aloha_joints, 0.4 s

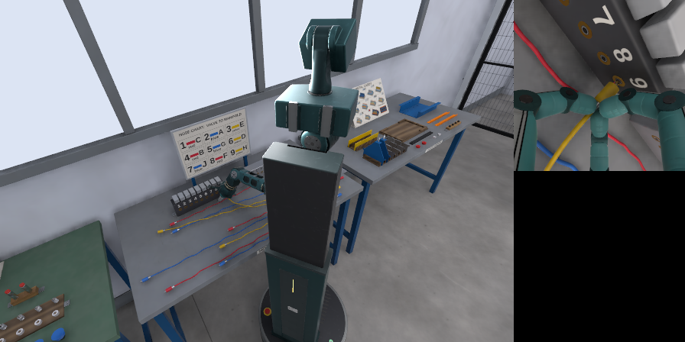R joints -79 21 69 27 -64 67, 182 543 44, 37 51 -78, 93 -20 32, 4, tips 0 -12 137, 8 5 133, -9 5 138. Torso joints 799. Base. Camera -661 -160 1030, 69 39 -62, 43 -90 -8
[-1.374, 0.375, 1.202, 0.471, -1.115, 1.161, 0.03, 0.000, -0.012, 0.137, 0.008, 0.005, 0.133, -0.009, 0.005, 0.138, 0.799, 0.000, 0.000, 0.000]

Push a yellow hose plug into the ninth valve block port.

[-1.365, 0.407, 1.151, 0.484, -1.109, 1.147, 0.00, 0.000, -0.007, 0.134, 0.007, 0.005, 0.133, -0.001, 0.000, 0.132, 0.799, 0.000, 0.000, 0.000]
